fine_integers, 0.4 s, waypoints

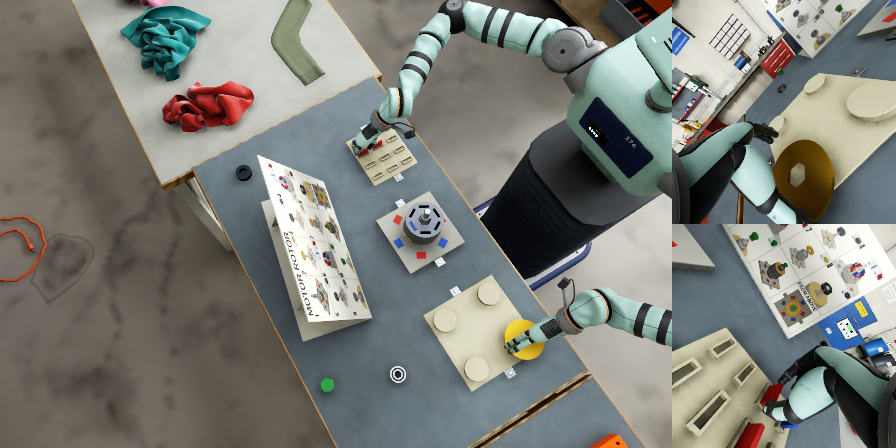R 560 -386 35, 0 -12 -99, 100 -1 0, 15, tips 13 20 105, 13 58 106, 5 36 62. L 485 279 44, 8 -1 -100, -100 1 -8, 81, tips 13 22 96, 17 -101 97, 3 -102 98. Base. Camera 930 186 1279, -14 -31 -94, -86 50 -4
56011,-38610,3529,21666,21480,-1349,1454,1311,2000,10487,1257,5814,10567,544,3614,6202,48513,27909,4397,-21753,21889,-950,8060,1266,2219,9615,1738,-10133,9716,309,-10183,9844,0,0,0

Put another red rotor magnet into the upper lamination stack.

56043,-38585,3939,21659,21487,-1355,0,1336,2756,10313,1330,4977,10412,544,3617,6110,48512,27923,4395,-21752,21888,-949,8060,1255,2303,9678,1733,-10151,9706,312,-10168,9855,10,-12,-2
